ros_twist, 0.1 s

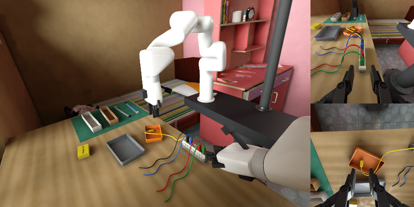R 600 -131 120, 2 0 -100, -7 100 0, 30. L 540 198 71, 7 -90 -42, -100 -7 0, 37. Camera 893 494 471, -40 -82 -41, -87 48 -9

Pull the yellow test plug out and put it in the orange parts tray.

right_twist: {linear: {x: -0.061, y: -0.003, z: 0.058}, angular: {x: 0.00, y: -0.17, z: 0.01}}
right_gripper: {position: 0.030}
left_twist: {linear: {x: 0.007, y: 0.022, z: 0.066}, angular: {x: 0.00, y: 0.00, z: 0.00}}
left_gripper: {position: 0.038}
